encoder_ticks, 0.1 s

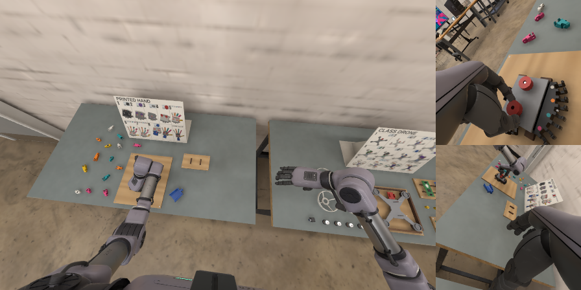R joints -12 55 130 82 -76 -48, 340 -300 299, 0 0 -100, 18 98 1, 96, tips 15 -12 123, 26 105 124, 5 106 125, -16 106 122, -40 102 103. L joints 2 14 69 -11 -99 137, 296 474 52, 0 0 -100, 77 -64 0, 10, tips 15 -28 124, 22 -63 125, 5 -43 74, -11 -40 66, -27 -37 59. Torso joints 705. Base. Camera 218 6 944, 39 4 -92, 11 -99 0
1914,2668,3522,2981,1180,1497,96,15,-12,123,26,105,124,5,106,125,-16,106,122,-40,102,103,2069,2207,2839,1926,918,3612,10,15,-28,124,22,-63,125,5,-43,74,-11,-40,66,-27,-37,59,705,0,0,2048

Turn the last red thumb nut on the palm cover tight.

1914,2668,3522,2981,1180,1497,96,15,-12,123,26,105,124,5,106,125,-16,106,122,-40,102,103,2070,2206,2839,1926,918,3611,0,16,-42,120,21,-52,121,5,-43,71,-11,-40,63,-27,-37,56,705,0,0,2048
